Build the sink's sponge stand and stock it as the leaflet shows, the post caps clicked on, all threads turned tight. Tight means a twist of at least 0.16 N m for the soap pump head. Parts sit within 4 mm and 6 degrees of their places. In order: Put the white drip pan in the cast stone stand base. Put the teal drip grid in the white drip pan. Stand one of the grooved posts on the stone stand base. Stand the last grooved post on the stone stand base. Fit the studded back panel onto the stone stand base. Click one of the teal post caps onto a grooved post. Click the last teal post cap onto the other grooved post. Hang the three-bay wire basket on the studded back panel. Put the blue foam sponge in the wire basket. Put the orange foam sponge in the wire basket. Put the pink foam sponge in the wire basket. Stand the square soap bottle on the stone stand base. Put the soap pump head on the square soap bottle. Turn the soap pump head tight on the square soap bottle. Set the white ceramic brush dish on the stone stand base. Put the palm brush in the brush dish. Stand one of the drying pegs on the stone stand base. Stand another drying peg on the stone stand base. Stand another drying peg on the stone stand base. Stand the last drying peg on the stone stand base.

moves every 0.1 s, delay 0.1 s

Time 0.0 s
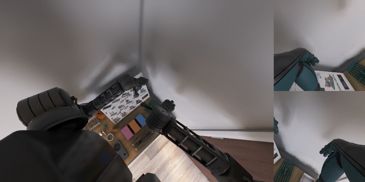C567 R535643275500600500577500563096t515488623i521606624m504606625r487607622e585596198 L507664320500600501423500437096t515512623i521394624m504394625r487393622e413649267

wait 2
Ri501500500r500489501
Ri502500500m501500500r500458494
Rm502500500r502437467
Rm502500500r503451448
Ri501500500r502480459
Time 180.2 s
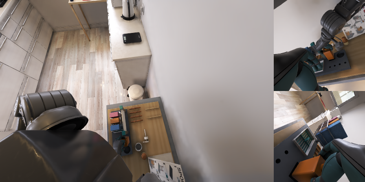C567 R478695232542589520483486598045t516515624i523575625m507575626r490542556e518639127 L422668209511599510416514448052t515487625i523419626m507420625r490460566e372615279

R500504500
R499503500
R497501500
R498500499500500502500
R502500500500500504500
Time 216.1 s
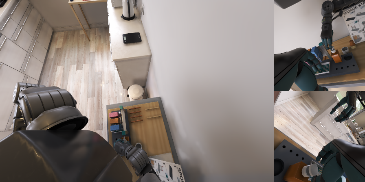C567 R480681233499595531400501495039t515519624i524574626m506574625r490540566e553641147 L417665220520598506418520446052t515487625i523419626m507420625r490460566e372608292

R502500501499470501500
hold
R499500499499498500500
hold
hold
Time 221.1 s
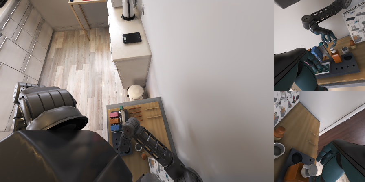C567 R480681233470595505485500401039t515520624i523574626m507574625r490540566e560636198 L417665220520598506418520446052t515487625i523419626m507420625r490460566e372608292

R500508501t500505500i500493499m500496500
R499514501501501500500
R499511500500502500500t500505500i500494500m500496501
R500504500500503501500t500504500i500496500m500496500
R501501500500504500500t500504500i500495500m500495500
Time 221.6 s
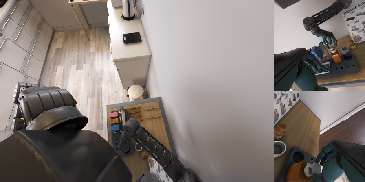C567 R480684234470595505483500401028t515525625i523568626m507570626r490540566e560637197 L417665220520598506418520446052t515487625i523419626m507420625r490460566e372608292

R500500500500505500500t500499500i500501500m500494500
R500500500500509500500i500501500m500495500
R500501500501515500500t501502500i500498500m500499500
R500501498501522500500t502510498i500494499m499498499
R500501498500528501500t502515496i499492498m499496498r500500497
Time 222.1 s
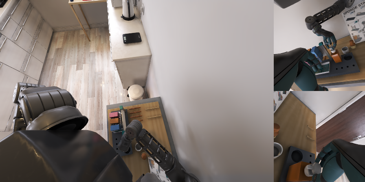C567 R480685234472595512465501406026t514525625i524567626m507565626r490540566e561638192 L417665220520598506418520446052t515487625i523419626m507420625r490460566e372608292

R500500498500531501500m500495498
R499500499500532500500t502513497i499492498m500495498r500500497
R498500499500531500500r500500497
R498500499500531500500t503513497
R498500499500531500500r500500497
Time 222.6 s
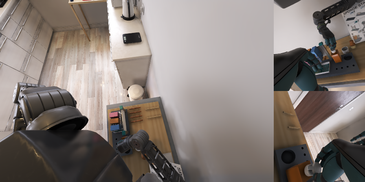C567 R480685234481595524420500439023t513527624i525566626m506564625r490540561e563640173 L417665220520598506418520446052t515487625i523419626m507420625r490460566e372608292

R498500500500529499500t502510498i499494498m500496498
R499500500500520499500t501503500i499498500m500499500r500500501
R500500500501510500500t500499500i500501500m500501500
R500500500501505500500t500497500i500504500m500503500
R500499500500503500500t500496500i500505500m500505500
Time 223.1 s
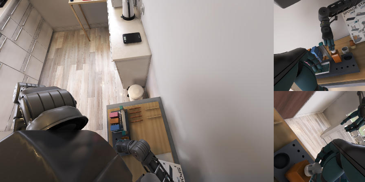C567 R480685234492595530404501472026t513526625i525567626m506565625r490540561e561640160 L417665220520598506418520446052t515487625i523419626m507420625r490460566e372608292

R499494500t501493500i500508500m500509500r500500502e497501497
R500489500500497500500t501496500i499505500m500507500r500500504
R501490500500480500500t501498500i499502500
R503494501500461500500t501500500r500500503
R504498503500451501500
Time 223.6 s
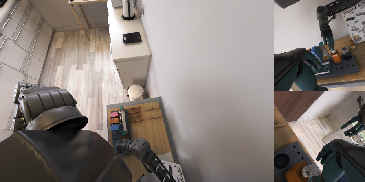C567 R480681233487595528410501456039t514520624i524574626m506574625r490540565e561640162 L417666220520598506418520446052t515487625i523419626m507420625r490460566e372608293

R502500502500449501500
R501500502500449500500e494496560
R500499502499452500500
R500499502499470500500
R501500501499489499500
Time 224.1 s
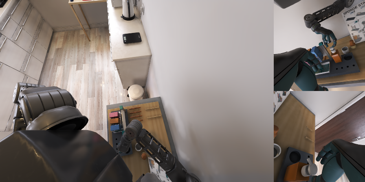C567 R480681234470595510470501405039t515520624i524574626m506574625r490540566e562637192 L417665220520598506418520446052t515487625i523419626m507420625r490460566e372608292

hold
R499500500500500500500
hold
R500500500
R500501500t500505500i500494500m500495500
R500507500500498500500
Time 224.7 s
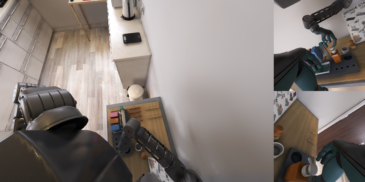C567 R480681234470595507480500402039t515520624i524574626m506574625r490540566e561637196 L417665220520598506418520446052t515487625i523419626m507420625r490460566e372608292

R501512500500496500500t500505500i500493500m500495500
R501509500t500504500i500493500m500495500
R500503499500501500500t500504500i500493500m500495500
R500501499500503500500t500499500i500498499m500495500
R500501500500505500500m500495500
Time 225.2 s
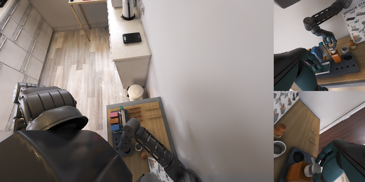C567 R480684233470595506481500402025t514525625i524565626m506565625r490540566e560637196 L417665220520598506418520446052t515487625i523419626m507420625r490460566e372608292

R500501500500509500500t501502500i500497499m500499500
R500501499500515500500t501510498i499494499m500498499r500500499
R500501498500525500500t502517496i499492498m500496497r500500497
R499501498500532500500t503518495i499491498m500493497
R499501498500536500500t504518495i499490497r500500497
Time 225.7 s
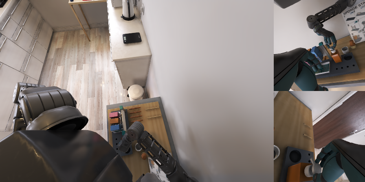C567 R480684233472595513459500409023t513526624i524564626m506564625r490540565e562638188 L417665220520598506418520446052t515487625i523419626m507420625r490460566e372608292

R499500499500537500500t504518495i498489497m499492497r500500497
R498500500500537499500
R498500500500536499500r500500497
R498500500501536499500
R498501499501536500500r500501497e486501456
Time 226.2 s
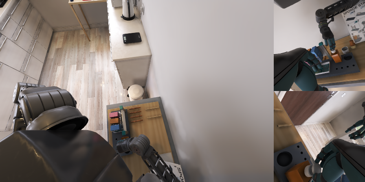C567 R480684233488596527409500459022t514527624i524564626m506563625r490540560e563640167 L417665220520598506418520446052t515487625i523419626m507420625r490460566e372608293

R498501499501536500500
R498501500500536500500
R498501501500536499500r500501499
R498501501501536499500
R498502500501536499500e457499461
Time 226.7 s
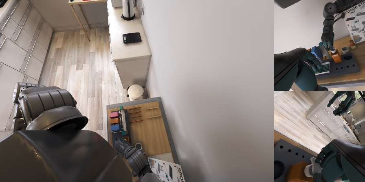C567 R479685234505596529401500517022t514527624i524564626m506563625r490541557e553640145 L417665220520598506418520446052t515487625i523419626m507420625r490460566e372608292

R498502501501537499500m500494498r500501499
R498502501500537499500
R499502502500536499500
R499502502500536499500
R499502502500534498500t503514497i498492498m500495498
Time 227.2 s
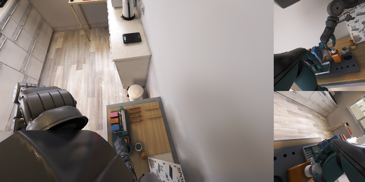C567 R479685234524596518438501578022t514526624i524564626m506563625r490543556e528639128 L417665220520598506418520446052t515487625i523419626m507420625r490460566e372608292

R499502501500524498500t501505499i499497499m500498499
R500502501500512499500t500499500i500501500m500501500
R500502501500505499500t500497500i500503500m500503500
R500500500500503499500t501496500i500505500m500505500
R500494500t502493499i500511499m500510500r500498504
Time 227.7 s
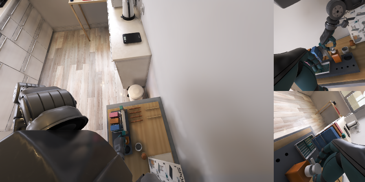C567 R479685234529595510465501594027t513523624i524566626m506566625r490543556e510636123 L417665220520598506418520446052t515487625i523419626m507420625r490460566e372608292

R501488501500497500500t501496500i500508500m500507501r500497506
R500490500500479500500i500504500r500498508
R501495498500460501500t500501500
R503498498500450501500m501500500r500500504
R503499498499448501500t501501500
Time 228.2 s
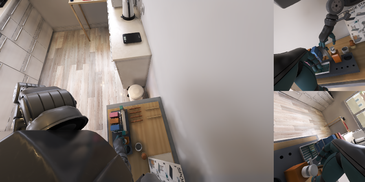C567 R480682234524595520433501575040t514519624i524574625m506574626r490540564e521638125 L417665220520598506418520446052t515487625i523419626m507420625r490460566e372608293

R502500499499448501500
R503500499499448501500
R503500499499448501500
R503499500499448501500
R503500501499448501500e525500560
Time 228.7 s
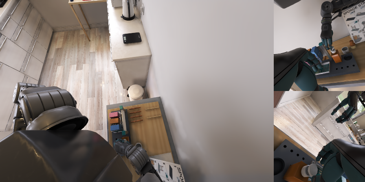C567 R480681233499595531400501491039t515520624i524574625m507574626r490540566e555641149 L417665220520598506418520446052t515487625i523419626m507420625r490460566e372608292

R503500501499447501500
R503500501499447501500
R503500502499448501500
R502500503499448501500
R501499503499451500500
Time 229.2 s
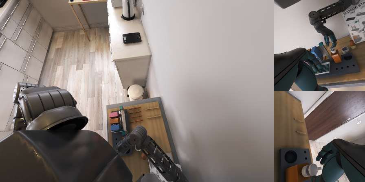C567 R480681233476595519441501419039t515520624i524574625m507574626r490540566e563639181 L417665220520598506418520446052t515487625i523419626m507420625r490460566e372608292

R500499502499469500500
R500500501499488500500
hold
R500500500
hold
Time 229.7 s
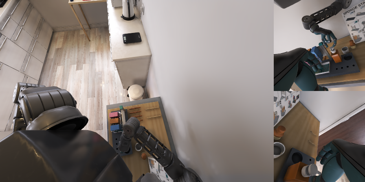C567 R480681234470595505484500401039t515520624i524574625m507574626r490540566e560637197 L417665220520598506418520446052t515487625i523419626m507420625r490460566e372608292

hold
R500508500t500504500i500495500m500494500
R500514500501501499500
R500511500501502499500t500504500i500495500m500494500
R500504500500503500500t500504500i500494500m500494500
R501500500500504500500i500495500m500494500
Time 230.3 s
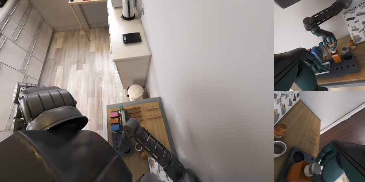C567 R480685233471595506483501402030t515524624i524569625m507568626r490540566e560637196 L417665220520598506418520446052t515487625i523419626m507420625r490460566e372608292

R501500500500504500500t500504500i500494500m500497499
R500500500500509500500t500502500i499498500m500498499
R500500499500515500500t501510498i499496499m499495498r500500498
R500501498501524500500t502516496i499494498m499492497r500500497e504506468
R499501498501532501500t502513497i499495498m499494498r500500497
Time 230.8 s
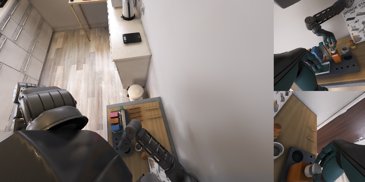C567 R480685234472595510469501405025t514525625i524565626m507564626r490540565e561638192 L417665220520598506418520446052t515487625i523419626m507420625r490460566e372608292

R499500498500536501500t502513497m500494498r500500497
R499500499500537500500t502514496i499493498m500493497r500500497
R498500499500537499500r500500497
R497500499500536499500t503515496m500492497r500501497
R498500500501536500500r500501497
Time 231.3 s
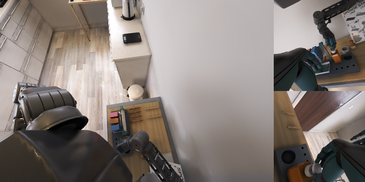C567 R480685233483595525418501442023t514526624i524565625m506564625r490540560e562640170 L417665220520598506418520446052t515487625i523419626m507420625r490460566e372608293

R498500500501536500500
R498501499501536500500t502516496i498492498r500501498e480500456
R497501500501536500500
R498501500500536500500
R498501501500537500500r500501499
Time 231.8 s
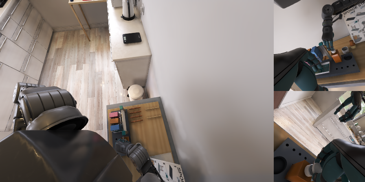C567 R479685233502595530400501504023t515526624i524565625m506564625r490542557e554641147 L417665220520598506418520446052t515487625i523419626m507420625r490460566e372608292

R498501501501537499500
R498501500501536499500
R499501501501536499500
R499501502501536499500
R498501502501537499500
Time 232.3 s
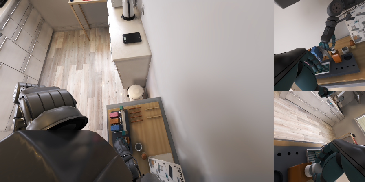C567 R480685234520595523424501565023t515526624i523565625m506564625r490543556e532639129 L417665220520598506418520446052t515487625i523419626m507420625r490460566e372608292

R499501502500535499500t502512497i499494498m500494498
R499501502500523499500t501504499i500498499m500498499
R500501501500511499500t500499500i500501500m500501500
R501501501500505499500t500497500i500504500m500503500
R500499500500503500500t500496500i500505500m500505500
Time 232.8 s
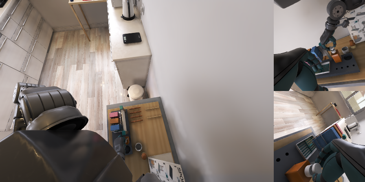C567 R480686234529595511463501593025t514525624i524565625m507564625r490543556e509635122 L417665220520598506418520446052t515487625i523419626m507420625r490460566e372608292

R499494500t501493500i500508500m500510500r500498504
R500489500500497500500t501496500i500506500m500507500r500497506
R500490500500480500500t501499500i500503500r500498508
R502494499500461500500t500501500
R504498498500450500500r500500504
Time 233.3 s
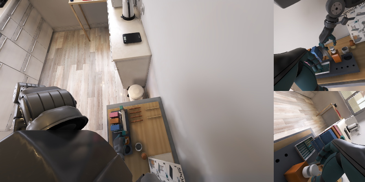C567 R479682234528595513455501589040t515519624i524574625m507574625r490540562e512636123 L417665220520598506418520446052t515487625i523420626m507420625r490460566e372608292

R503499498499448500500
R502500498499448501500
R503500499499448501500
R504500500499448501500e548502555
R503499501499448501500e535502558
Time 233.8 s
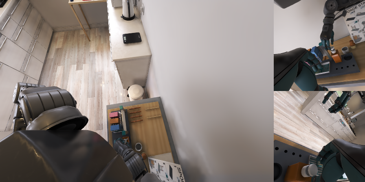C567 R479682233510595530404501528039t515520624i524574625m507574625r490540566e549641142 L417665220520598506418520446052t515487625i523420626m507420625r490460566e372608292

R503500500499448501500
R504500501499447501500
R503500501499447501500
R502500502499448501500e501497563
R502500502499448500500
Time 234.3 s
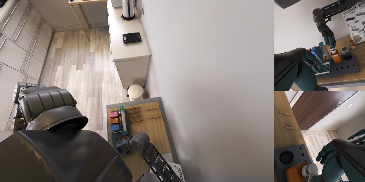C567 R480681233480595524427501432039t515520624i524574625m507574625r490540566e562641173 L417665220520598506418520446052t515487625i523419626m507420625r490460566e372608292

R501499503499451499500
R500499503499469499500
R500500501499488500500
hold
hold
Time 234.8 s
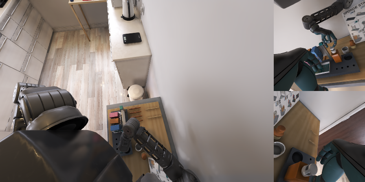C567 R480681233470595506484501401039t515520624i524574625m507574625r490540566e559638196 L417665220520598506418520446052t515487625i523419626m507420625r490460566e372608292

hold
R500507500t500505500i500495500m500495500
R500513500
R499511500500502500500i500495500m500494500
R499504500500503500500t500504500i500495500m500494500
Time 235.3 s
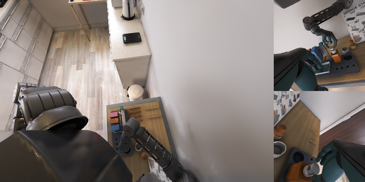C567 R480684234470595505484501401032t515523624i524570625m507570626r490540566e559638195 L417665220520598506418520446052t515487625i523419626m507420625r490460566e372608292

R500500500500504500500i500496500m500494500
R500500500500504500500t500504500i500495500m500494500
R500500500500509500500t500503499i500499499m500498499
R500500500500515500500t501510498i499497499m499496498r500501499
R500501499500526500500t502516496i499494498m499494497r500500497
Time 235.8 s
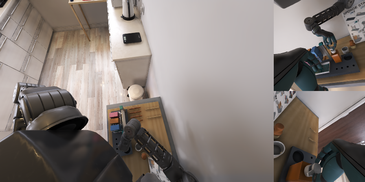C567 R480685234471595508475500403025t514525625i524565625m507564626r490540566e559639192 L417665220520598506418520446052t515487625i523419626m507420625r490460566e372608292

R499501498501535500500t503517495i499492498m499492496
R499500498501539500500t503517496i499491498m500491497r500500497
R498500499500539500500r500500497e498504452
R498500500500539500500
R498500499500539499500t502516495r500500497
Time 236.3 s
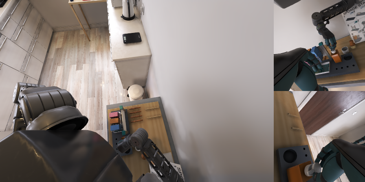C567 R480685234481595523424501434022t515527624i524566625m506564625r490540561e561641172 L417665220520598506418520446052t515487625i523419626m507420625r490460566e372608293

R498501499501539499500
R497501499501539500500t502517495r500501497
R497501500501539500500e475500454
R498501500501537500500t502513497i499494499m500494498
R498501500501525500500t501504499i500498499m500498499r500500501
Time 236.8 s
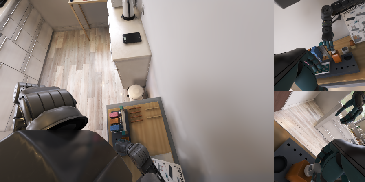C567 R480685234501595530400501500022t515527624i524565625m506564625r490541557e553641148 L417665220520598506418520446052t515487625i523419626m507420625r490460566e372608293

R500501500500512499500t500499500i500501500m500501500r500499502
R500501501500505499500t500497500i500503500m500503500r500499501
R499500500500503500500t500496500i500505500m500505500
R500494500t501493500i500508500m500509500r500500503
R500489500500497500500t501495500i500506500r500500505
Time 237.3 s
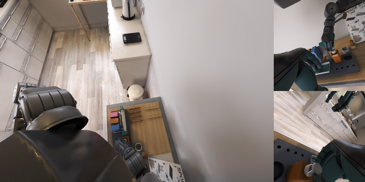C567 R480685234509595529403501525028t514524624i524568625m506566626r490540558e547641140 L417665220520598506418520446052t515487625i523419626m507420625r490460566e372608292

R501490501500477500500t500498500r500500505
R502494501500456500500i499500500r500500504e534502549
R505497502500445500500t500501500r500500503e534501563
R503499500499442501500e524499567
R504500501499441501500
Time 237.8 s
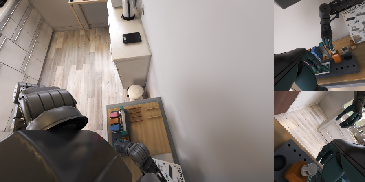C567 R480682234494595530403502475040t515519624i523574625m506574626r490540565e557641157 L417665220520598506418520446052t515487625i523419626m507420625r490460566e372608292

R503500502499442501500
R502500502499442500500
R501499502499446500500
R501499502499465500500
R500500501499486500500
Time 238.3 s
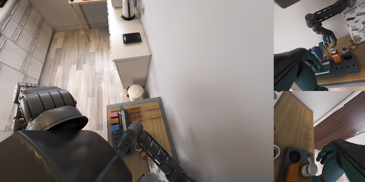C567 R480682234471595510471502404039t515520624i523574625m506574626r490540566e560638192 L417665220520598506418520446052t515487625i523419626m507420625r490460566e372608292

hold
R500500500
hold
hold
R501508499499502499500t500505500i500495500m500494500
R501514499499504499500
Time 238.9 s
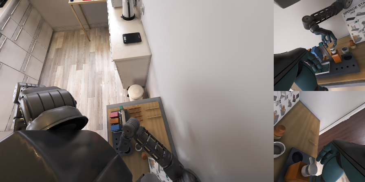C567 R480681234470595506484501401039t515520624i523574625m506574626r490540566e559638196 L417665220520598506418520446052t515487625i523419626m507420625r490460566e372608292

R500511499500505500500i500495500m500494500
R500503499500504501500t500504500i500495500m500494499
R500500500500504500500t500504500i500495500m500494499
R500500500500505500500t500501500i500495500m500494500
R500500499500509500500t500504499i500499499m500499499
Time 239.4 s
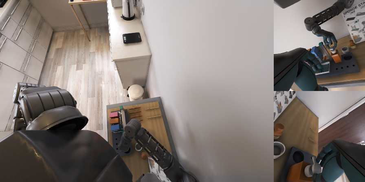C567 R480685233471595507476500403026t515525624i523566626m506565625r490540566e559638193 L417665220520598506418520446052t515487625i523419626m507420625r490460566e372608292

R500500499500515500500t501511497i500497498m500497498r500500498
R500501499501526500500t503518495i499495498m499494497r500500497e503506467
R499500498501535500500t503517495i499493498m499492497r500500497
R499500497500539500500t503516496i499492498r500500497
R498500499500540500500r500500497
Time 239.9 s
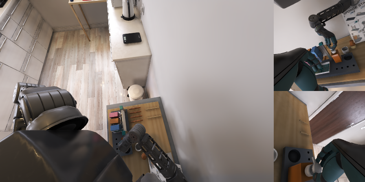C567 R480685233476595518443501418023t514527624i524566625m506565625r490540563e561640180 L417665220520598506418520446052t515487625i523419626m507420625r490460566e372608292

R498500500500540499500r500500497
R498500499500540499500r500500497
R498500500501541499500e484500451
R497501499501540500500r500501498
R497501500501540500500
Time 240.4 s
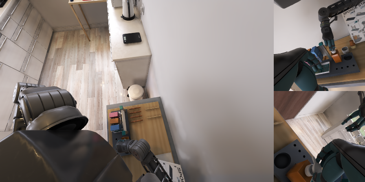C567 R480685233495596529402501478023t515527624i524565625m506565625r490540559e558641156 L417665220520598506418520446052t515487625i523419626m507420625r490460566e372608293

R498501500501540499500
R497501500501540499500r500501499
R498501501501540499500e449497461
R498501502501540499500
R498501502500540499500r500501499
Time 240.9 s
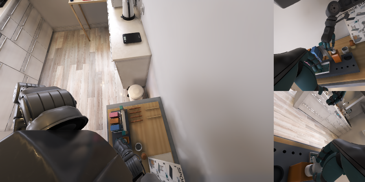C567 R480686233514595527409501542023t515527624i524565625m506565625r490542557e539640134 L417665220520598506418520446052t515487625i523419626m507420625r490460566e372608292

R499501502500541499500
R499501502501538499500t502512497i499494499m500494498
R499502501500526499500t501504499i500498499m500498499
R500501501500512499500t500499500i500501500m500501500r500499501
R500501501500505499500t500497500i500504500m500503500
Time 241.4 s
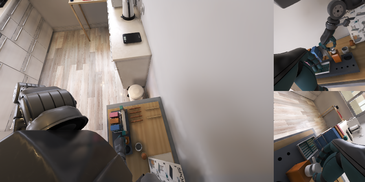C567 R480686233528595511460501592023t515527624i524565625m506565625r490543556e509635122 L417665220520598506418520446052t515487625i523419626m507420625r490460566e372608292

R500500500500503499500t500496500i500505500m500505500
R500494501t501494500i500507500m500508500r500499504
R500488500500497500500r500499505
R500490499500480500500t500498500r500499506
R501495498500461500500r500499505
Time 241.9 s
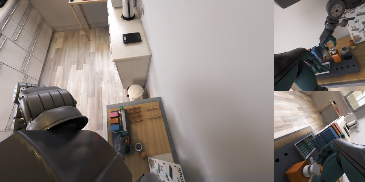C567 R480684234529595510464501593038t515520624i524573625m506573625r490541560e507634122 L417665220520598506418520446052t515487625i523419626m507420625r490460566e372608292

R503498499500450500500
R503499498499448501500r500500502
R503499498499448501500
R503499499499448501500r500500501
R503500500498448501500
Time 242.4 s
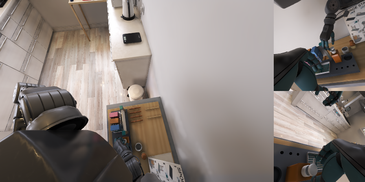C567 R480682233516595527411502545039t515520624i524574625m506574625r490540565e541641136 L417665220520598506418520446052t515487625i523419626m507420625r490460566e372608292

R503500501498448502500e537502559
R504500501499447502500
R503500500499447502500
R503500501499448501500e509499562
R502500502499448501500
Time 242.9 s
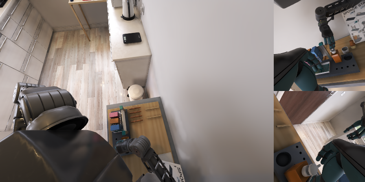C567 R480682233485595526416501446039t515520624i524574625m506574625r490540566e560641166 L417665220520598506418520446052t515487625i523419626m507420625r490460566e372608292

R501500503499448500500
R501499503499451500500
R500499502499469500500e497491541
R501500501499488500500
hold
